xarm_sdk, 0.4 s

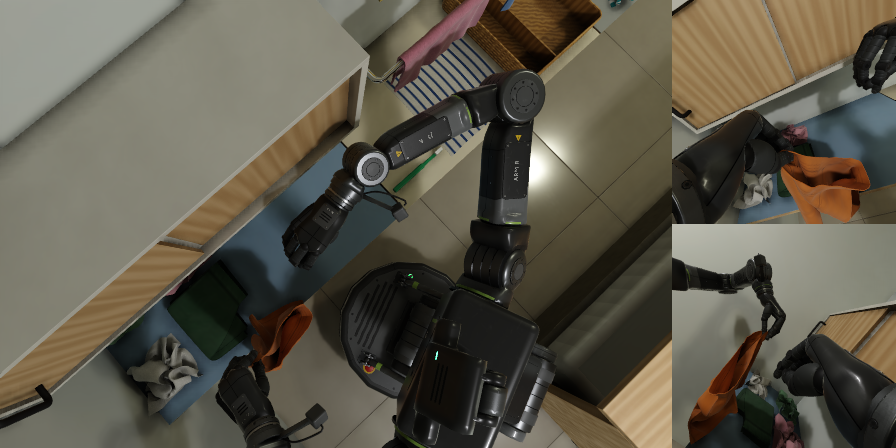R 405 -60 328, 13 63 -77, 16 75 64, 0, tips 14 59 117, 22 48 123, 4 49 123, -13 49 122, -28 51 109. L 411 146 329, 17 -30 -94, -93 26 -26, 0, tips 16 -42 125, 21 -53 126, 4 -46 125, -12 -47 122, -28 -49 110. Base. Camera 339 -58 1179, 5 -11 -99, -90 -43 0
right.set_servo_cartesian([404.9, -60.1, 328.3, 140.1, -0.1, 167.9])
right.set_gripper_position(0)
right.move_thumb(14.4, 58.5, 116.5)
right.move_index(22.4, 48.4, 123.5)
right.move_middle(3.5, 49.3, 122.6)
right.move_ring(-12.9, 48.8, 121.6)
right.move_little(-27.7, 50.7, 109.3)
left.set_servo_cartesian([410.7, 145.5, 328.5, -164.6, -13.7, -109.4])
left.set_gripper_position(0)
left.move_thumb(15.7, -41.8, 124.7)
left.move_index(20.6, -53.0, 126.4)
left.move_middle(4.0, -46.5, 125.4)
left.move_ring(-12.4, -47.2, 121.9)
left.move_little(-27.7, -48.6, 109.6)
base.move(0.0, 0.0, 0.0)

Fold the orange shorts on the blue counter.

right.set_servo_cartesian([405.0, -59.7, 328.1, 140.1, -0.1, 167.9])
right.move_thumb(18.4, 67.4, 111.0)
right.move_index(20.2, 38.0, 118.2)
right.move_middle(4.1, 46.3, 121.3)
right.move_ring(-12.9, 50.8, 121.6)
right.move_little(-27.7, 52.7, 109.3)
left.set_servo_cartesian([410.8, 145.5, 328.6, -164.6, -13.8, -109.4])
left.move_thumb(19.3, -74.2, 108.1)
left.move_index(19.0, -31.9, 117.2)
left.move_middle(4.8, -37.6, 120.7)
left.move_ring(-12.4, -47.1, 121.9)
left.move_little(-27.7, -48.5, 109.6)
base.move(-0.1, 0.0, 0.0)
